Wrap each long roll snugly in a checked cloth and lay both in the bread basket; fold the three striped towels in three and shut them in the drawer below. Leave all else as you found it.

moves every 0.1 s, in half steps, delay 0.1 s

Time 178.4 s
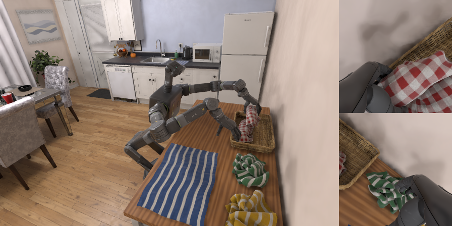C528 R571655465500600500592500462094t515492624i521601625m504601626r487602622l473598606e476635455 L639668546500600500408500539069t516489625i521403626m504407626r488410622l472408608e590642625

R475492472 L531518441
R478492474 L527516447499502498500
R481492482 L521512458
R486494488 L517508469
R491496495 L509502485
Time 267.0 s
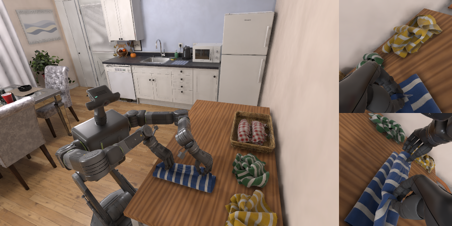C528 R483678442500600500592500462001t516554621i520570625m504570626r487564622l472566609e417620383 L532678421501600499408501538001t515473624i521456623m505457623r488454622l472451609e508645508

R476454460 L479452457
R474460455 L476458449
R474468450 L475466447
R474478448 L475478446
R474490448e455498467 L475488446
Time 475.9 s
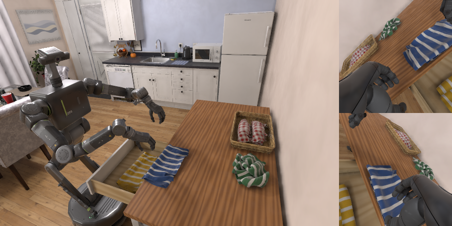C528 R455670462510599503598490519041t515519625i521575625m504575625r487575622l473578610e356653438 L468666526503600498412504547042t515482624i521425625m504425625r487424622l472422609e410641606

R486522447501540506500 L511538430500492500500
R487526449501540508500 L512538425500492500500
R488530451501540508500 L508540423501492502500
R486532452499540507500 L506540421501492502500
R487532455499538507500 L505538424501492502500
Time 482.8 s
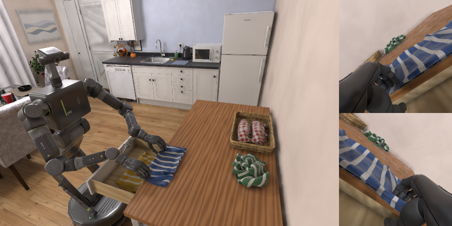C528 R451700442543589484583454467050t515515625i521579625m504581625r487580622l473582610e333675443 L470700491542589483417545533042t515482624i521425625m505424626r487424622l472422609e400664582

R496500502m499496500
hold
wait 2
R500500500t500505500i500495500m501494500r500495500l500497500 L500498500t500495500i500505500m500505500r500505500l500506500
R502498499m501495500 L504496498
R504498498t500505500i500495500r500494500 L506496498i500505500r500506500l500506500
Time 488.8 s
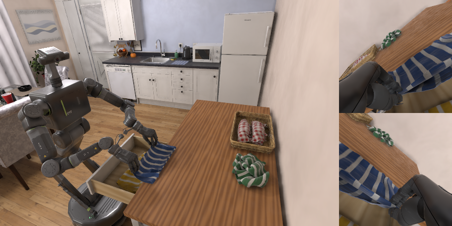C528 R439690447529595489589469465000t514536624i521551626m504552625r487548621l472549609e330673437 L458690496528595488411531535000t513463625i521449626m503448626r487453622l472451609e402660588

R464524513 L466524517e486512519
R464524513 L465524515e484516518
R464524513 L465526515e484516518
R468522512 L468524516
R472518510 L471520514
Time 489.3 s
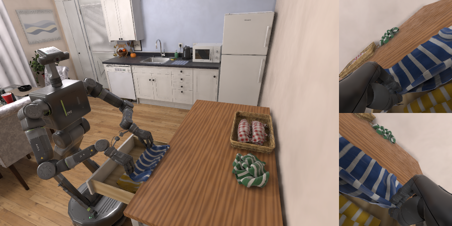C528 R431697450529595489589469465000t514536624i521551626m504552625r487548621l472549609e322677437 L450696499528595488411531535000t513463625i521449626m503448626r487453622l472451609e399664592

R475516508 L477516512
R481512506 L482512510
R487506501
hold
hold
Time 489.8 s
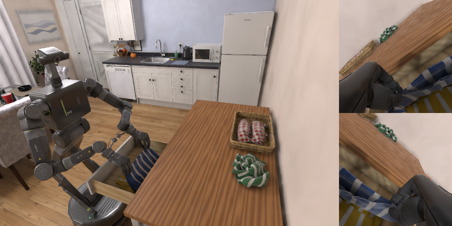C528 R426700452529595489589469465000t514536624i521551626m504552625r487548621l472549609e318678438 L446699501528595488411531535000t513463625i521448626m503448626r487453622l472451609e397665594

hold
hold
hold
hold
R490504502 L491506504
R483510505 L482512508
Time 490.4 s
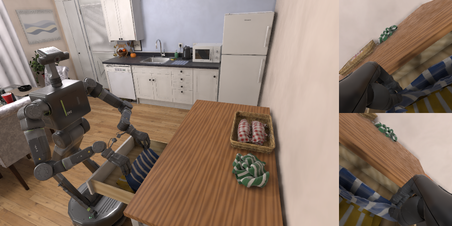C528 R426700452529595489589470465000t514536624i521551626m504552625r487548621l472549609e318678438 L446700501528595488411531535000t513463625i521448626m503448626r487453622l472451609e396666594

R473518509 L475520513
R470524511e471506499 L471524514
R470528511e470506500 L470530515
R472532510e471508504 L471532513
R473534509e470510506 L475534513
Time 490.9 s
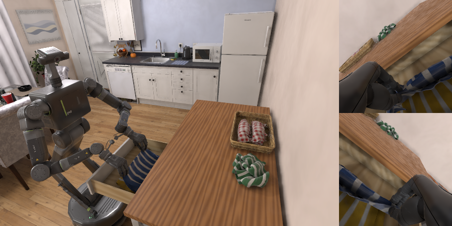C528 R420706454529595489589469465000t514536624i521551626m504552625r487548621l472549609e311680439 L439706504528595488411531535000t513463625i521448626m503448626r487453622l472451609e392669597

R475536508e473508507 L479536511
R479536507e475508508 L481540510
R481540506e476506510 L482540510
R483542505e478508509 L482542508
R484540504e480506509 L485540506
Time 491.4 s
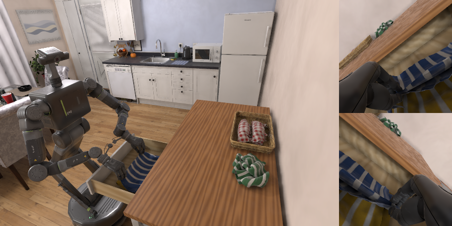C528 R415715456529595489589469465000t514536624i521551626m504552625r487548621l472549609e305682441 L434715506529595488411531535000t513463625i521448626m503448626r487453622l472451609e388672599

R486538504e484506509 L488540507
R488534503e486504508 L490534507
R492530501 L492530506
R494522501 L495524504
R496512500 L499514503
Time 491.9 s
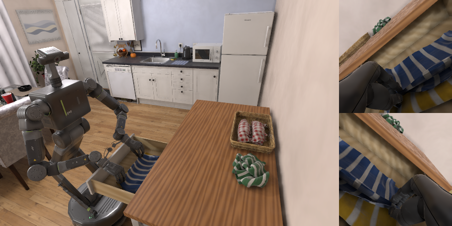C528 R413723457529595489589469465000t514536624i521551626m504552625r487548621l472549609e303683443 L432723507528595488411531535000t513463625i521448626m503448626r487453622l472451609e385674599

hold
hold
hold
R496500500499500503500t503515495i499492497m501498499r500502501l500503500 L497500503501500502500t503481493i499510496m501504497r500497500l499498501
R494500501501500506500t502501498i500506500m500509500r499513502l498513502 L493500505502500506500t502497498i500496500m501492500r500491500l498489502
R490500502t501485500i500523501m500516500r499522501l499525501 L490500507t502515499i500482501m501481500r499476501l499477501
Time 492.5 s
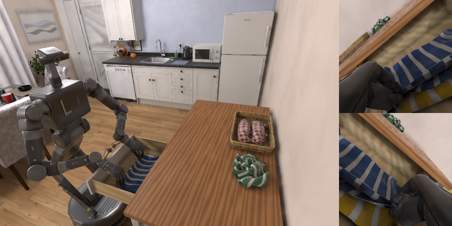C528 R412724457527596489589471465001t514537624i522552626m504554625r487551622l471553610e303683443 L431724507527596489411529535000t514462625i521447626m504446626r487450621l471447610e385674599

R487498505t501479500i499522500m500519500r499530501l501526500 L488498507t501522499i500476499m500477500r500476501l501476500
R486496508t500479501i499519499m500515500r501519499 L484496504501500502500t500522500i500479499m500483499r501484500
R485492506t500490500i500509498m500511500l502508498 L484494504t500511500m500490499r501490499l502491499e502496506
R487492505l501504499 L486492504r501494499l501494499
R487490505i500502500 L489490505
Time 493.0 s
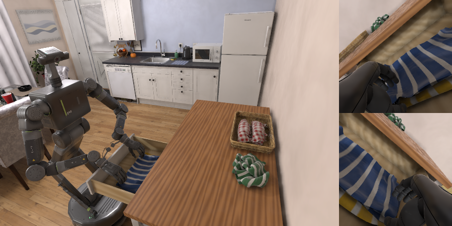C528 R408723458526596489589472465046t515516624i521577625m504577625r487578622l473579609e300683443 L428723509526596490411528535046t515484624i521423625m504422625r488424622l472422610e385674601

R489488505l500501500 L488488503r500498500
R491486504 L491486504
R495486504 L493486503
R497484503 L496486502
R498486501 L498486501
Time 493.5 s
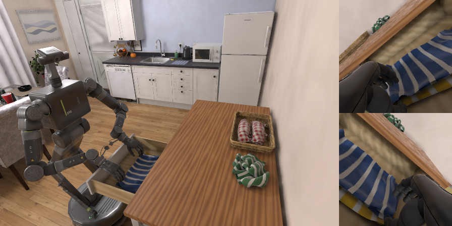C528 R406720459526596490589472465047t515516624i521578625m504577625r487578622l473580609e299683442 L426720509526596490411528535047t515484624i521422625m504422625r488422622l473419609e384673602

R497486499 L498484501
R500488500 L500488500
R500490500 L500490500
R500494500
hold
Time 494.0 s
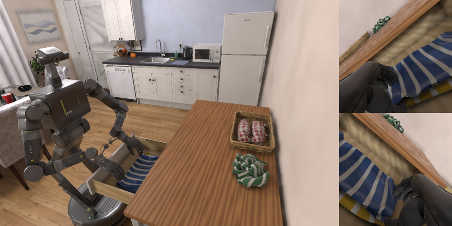C528 R406718459526596490589472465047t515516624i521578625m504577625r487578622l473580609e299683442 L426718509526596490411528535047t515484624i521422625m504422625r488422622l473419609e385673602

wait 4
L502500499
hold
hold
hold
R506476498502500504500 L507474506501500502500
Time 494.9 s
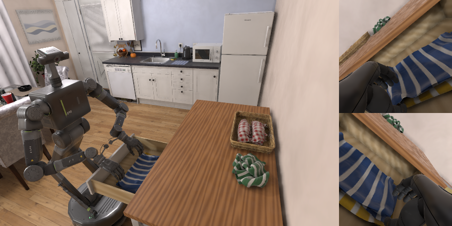C528 R406718459526596490589472465047t515516624i521578625m504577625r487578622l473580609e299683442 L426718509526596490411528535047t515484624i521422625m504422625r488422622l473419609e385673602

R511450495503500507500e531490480 L517448508502500506500
R522422491505500511500 L529424512505500511500
R527412486505500513500 L538414512506500515500e550458500
R536406482506500515500 L547408513506500515500e556450498
R540410483507500517500 L553408512506500515500
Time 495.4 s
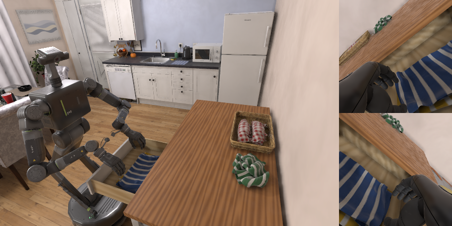C528 R411700457517598493591481464047t515516624i521578625m504577625r487578622l473580609e311679437 L433701512517598493408518536047t515484624i521422625m504422625r488422622l473419609e394665603

R544416481507500517500 L554416510507500517500
R542426482506500515500 L553426508506500515500
R537440484505500511500 L545442505505500511500
R529456487503500507500 L536456504503500507500
R515476494502500504500 L519474503502500506500
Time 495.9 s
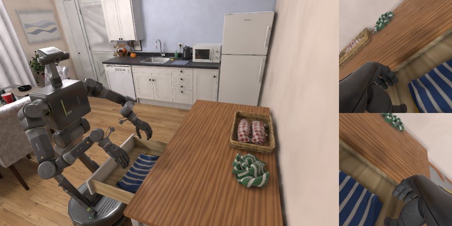C528 R421684453506600498593494463047t515516624i521578625m504577625r487578622l473580609e330672435 L445684514506600498407506537047t515484624i521422625m504422625r488422622l473419609e403656600

R504488498
hold
hold
hold
R512486486500496500500 L504484494499500498500
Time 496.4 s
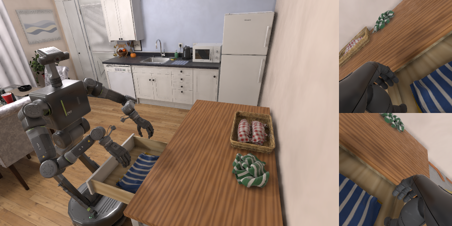C528 R421683453505600498593494463047t515516624i521578625m504577625r487578622l473580609e331671435 L446683514505600498407505537047t515484624i521422625m504422625r488422622l473419609e404655600

R527470471500492500500 L508466488499502498500
R542452456499488498500 L513448479
R551444450499484498500 L515440474499504498500
R554438444499482498500 L516434471
R554436444498482496500 L514432472499502498500e525466467
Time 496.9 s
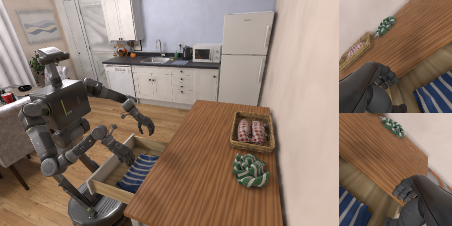C528 R432672442506600499596494474047t515516624i521578625m504577625r487578622l473580609e339663431 L450671509506600497408506538047t515484624i521422625m504422625r488422622l473419609e408650593

R553438445498482496500 L515432474499502498500
R553438447500482496500 L515434474499504498500
R551442450501484497500 L516438476499504498500
R546448454499486498500 L512444477
R534458464499488498500 L510456483499502498500
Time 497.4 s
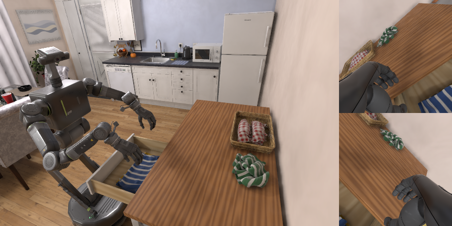C528 R446658429508600499599492488047t515516624i521578625m504577625r487578622l473580609e349649427 L454656502507600497409508541047t515484624i521422625m504422625r488422622l472419609e414642585

R526468474498492496500 L508466488
R513480486 L504478494499500498500
R505490496499498498500
hold
hold
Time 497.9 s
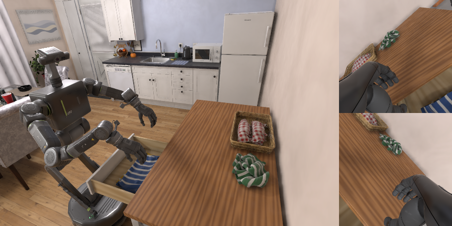C528 R450654426509600499599491493047t515516624i521578625m504577625r487578622l473580609e352645427 L455652501508600497409509541047t515484624i521422625m504422625r488422622l473419609e415640583

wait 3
R496498502 L497498503
hold
R496498502
hold
hold
B500502500
B501508500
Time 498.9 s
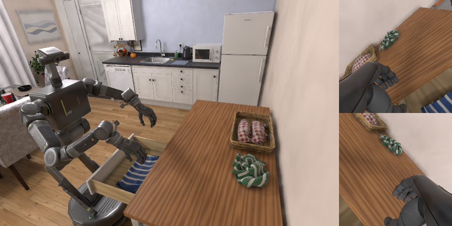C528 R449654426509600500599491492047t515516624i521578625m504577625r487578622l473580609e352645427 L455652501508600497409509541047t515484624i521422625m504422625r488422622l473419609e415640583

B502517500
B503526500
B504535500
B505542500
B506549499
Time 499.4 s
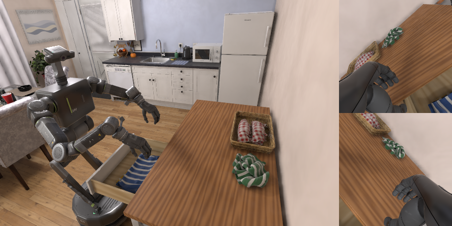C528 R457654439509600500599491492047t515516624i521578625m504577625r487578622l473580609e360645440 L462652514508600497409509541047t515484624i521422625m504422625r488422622l473419609e422640597

B507555499
B508559500
B508562500
B508565500
B508566499
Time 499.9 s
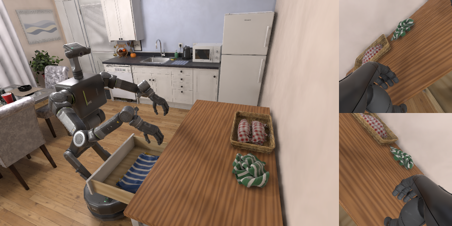C528 R472654467509600499599491492047t515516624i521578625m504577625r487578622l473580609e375645469 L478652543508600497409508541047t515484624i521422625m504422625r488422622l473419609e438640625

B508566499
B508564499
B507561500
B507557500
B507553500
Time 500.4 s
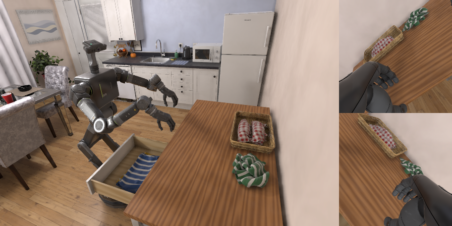C528 R488654498509600499599491492047t515516624i521578625m504577625r487578622l473580609e391645499 L494652573508600496409509541047t515484624i521422625m504422625r488422622l473419609e454640655

B506546500
B504539500
B504532499
B503524499
B502515500
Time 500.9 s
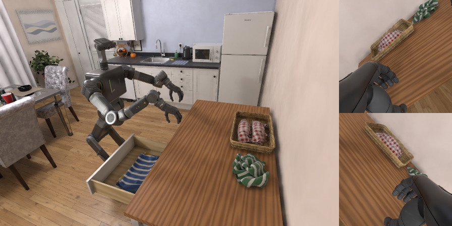C528 R498654515509600499599491492047t515516624i521578625m504577625r487578622l473580609e400645516 L504652591508600496409509541047t515484624i521422625m504422625r488422622l473419609e464640672

hold
B504501498
B510502495
B517504491
B525506488
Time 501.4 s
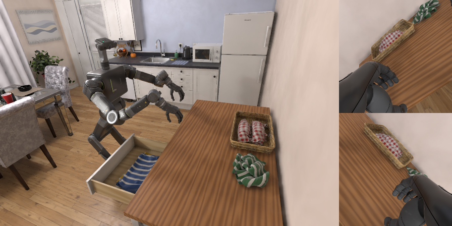C528 R500654513509600499599491490047t515516624i521578625m504577625r487578622l473580609e404645517 L507651588508600496410509543047t515484624i521422625m504422625r488422622l473419609e469640672

B532507484
B538508481
B542509478
B548510476
B552511474
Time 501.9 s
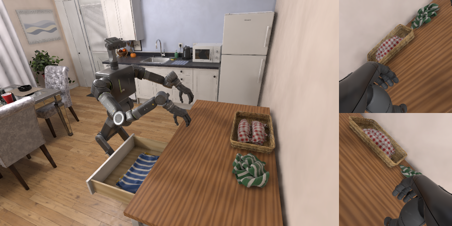C528 R513654500509600499598491483047t515516624i521578625m504577625r487578622l473580609e417645510 L526652575508600496413509549047t515484624i521422625m504422625r488422622l473419609e494640660

B556512472
B557512471
B559512470
B560512469
B560512469
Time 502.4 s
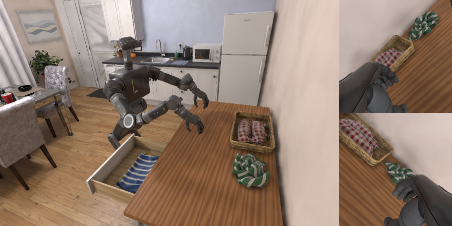C528 R531654478509600498596491472047t515516624i521578625m504577625r487578622l473580609e436645499 L552652550507600495419509559047t515484624i521422625m504422625r488422622l473419609e529640639

B559512470
B558512471
B555511473
B550511475
B547510476
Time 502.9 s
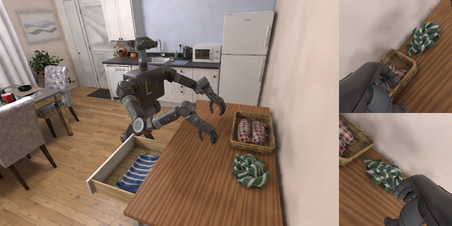C528 R545654455508600497592491462047t515516624i521578625m504577625r487578622l473580609e453645485 L574652524506600494426508567047t515484624i521422625m504422625r488422622l473419609e560640615

B541509479
B536507482
B530506485
B523505488
B515504492
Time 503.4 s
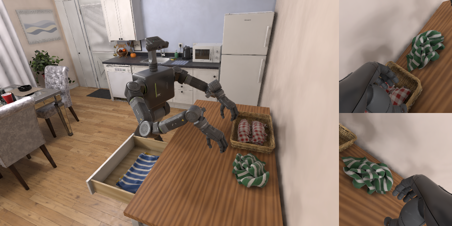C528 R552655440508600496590491456047t515516624i521578625m504577625r487578622l473580609e462645477 L585652508506600494431508571047t515484624i521422625m504422625r488422622l473419609e578640599

B509502495
hold
hold
hold
hold
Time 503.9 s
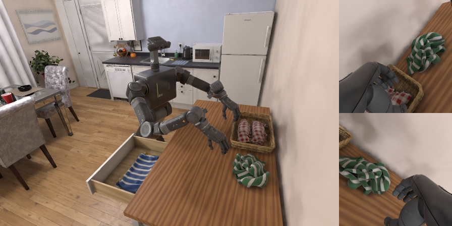C528 R552654438508600496589491456047t515516624i521578625m504577625r487578622l473580609e463645475 L586652506506600494431509572047t515484624i521422625m504422625r488422622l473419609e580640597

hold
hold
hold
hold
hold
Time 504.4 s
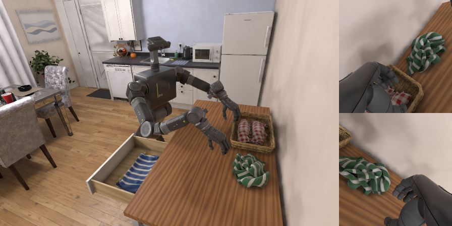C528 R553654438508600496589491456047t515516624i521578625m504577625r487578622l473580609e463645475 L586652506506600494431509572047t515484624i521422625m504422625r488422622l473419609e580640597

R499496503
Re504502498 Le500504496
Re507506495 L501496502e504508494
Re508512494 Le505512491
R498494501e509514492 Le506512489
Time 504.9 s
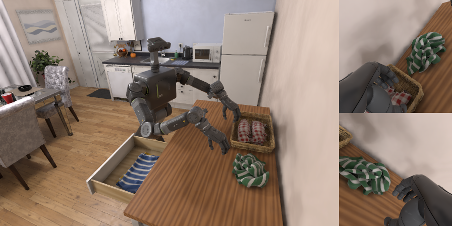C528 R553655438508600496589491456047t515516624i521578625m504577625r487578622l473580609e464646475 L587652506506600494431509572047t515484624i521422625m504422625r488422622l473419609e580641596

Re511516491 L496496502e505516487
Re511518491 Le506518484
R499494503e513520490 Le508520483
Re514522487 Le510520483
Re516524487 L499496503e511522480
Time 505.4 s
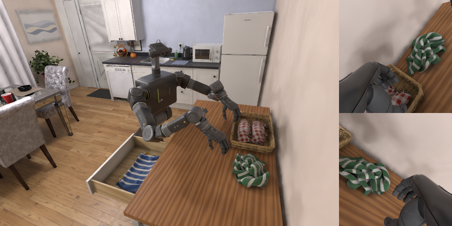C528 R553654438508600496589491456047t515516624i521578625m504577625r487578622l473580609e466651472 L586652506506600494431509572047t515484624i521422625m504422625r488422622l473419609e582646593

Re516524487 Le510522478
Re516524487 Le510522478
Re516522487 Le510522478
Re516522487 Le510522478
R499498503e516522487 Le510522478
